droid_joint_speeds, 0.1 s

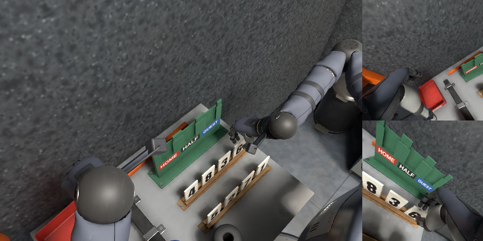R joints 90 43 -101 136 -134 88 -81, 432 -120 96, 0 0 -100, 100 -5 0, 21, tips 15 29 124, 24 65 126, 6 65 125, -10 40 66, -21 39 60. L joints 115 67 -72 110 88 -98 42, 470 317 389, 0 0 -100, -100 0 0, 96, tips 15 12 123, 21 -106 124, 4 -106 125, -13 -107 122, -28 -104 102. Torso joints 635. Camera 192 347 927, 44 -38 -81, -70 -71 -5

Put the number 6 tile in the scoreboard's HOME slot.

[-0.01, 0.02, -0.01, 0.00, -0.02, -0.02, -0.01, 0.89, 0.000, 0.010, 0.000, 0.000, -0.013, 0.000, 0.000, 0.000, 0.000, 0.000, 0.000, 0.000, 0.000, 0.000, 0.000, 0.00, 0.00, 0.00, 0.00, 0.00, 0.00, 0.00, 0.00, 0.000, 0.000, 0.000, 0.000, 0.000, 0.000, 0.000, 0.000, 0.000, 0.000, 0.000, 0.000, 0.000, 0.000, 0.000, 0.000]
